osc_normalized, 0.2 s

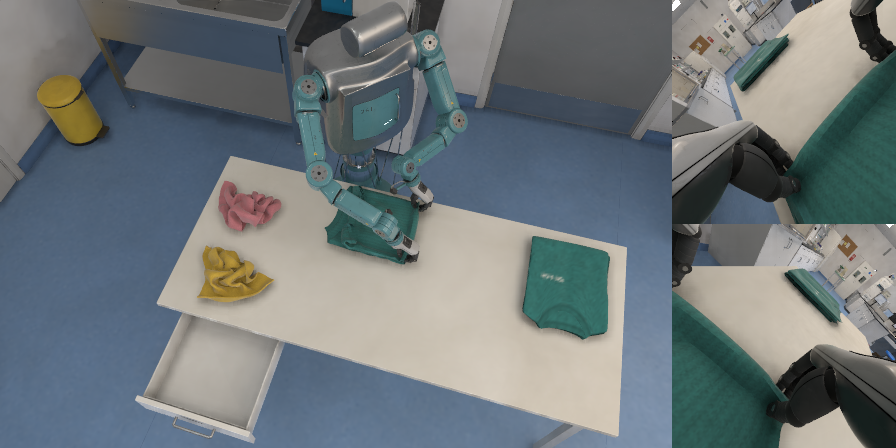R 602 -141 844, -8 -8 -99, 71 70 -12, 11, tips 16 31 125, 21 58 126, 4 55 126. L 444 19 844, -9 -7 -99, -76 -63 11, 7, tips 15 -32 125, 21 -56 126, 4 -53 126. Base. Camera 1372 -771 2678, -47 22 -85, 47 88 -3

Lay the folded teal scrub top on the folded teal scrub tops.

[-0.009, -0.006, -0.002, 0.009, -0.008, 0.001, 1.00, -0.006, 0.024, -0.004, 0.000, -0.021, 0.002, 0.000, -0.025, -0.004, -0.009, -0.010, -0.001, 0.004, -0.005, 0.002, 1.00, 0.004, 0.020, 0.000, 0.001, 0.010, 0.006, 0.000, 0.010, -0.001, 0.000, 0.000, 0.000]
